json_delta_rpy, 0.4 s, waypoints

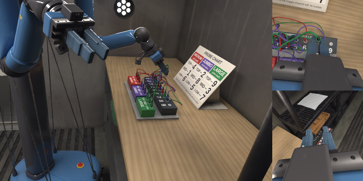R 524 -353 454, 89 -28 -37, -30 -95 0, 27. L 526 288 213, 54 34 -77, 53 -85 0, 10. Base. Camera 752 -704 581, -32 84 -44, 91 40 10

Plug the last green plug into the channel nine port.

{"right": {"position": {"x": -0.2, "y": 0.0, "z": 0.0}}, "left": {"position": {"x": 49.4, "y": -54.0, "z": -59.7}, "rotation": {"roll": -0.1, "pitch": 0.0, "yaw": -0.2}, "grip": 0.00}, "base": {"forward": -0.1, "left": -0.1, "turn_left": 0.0}}
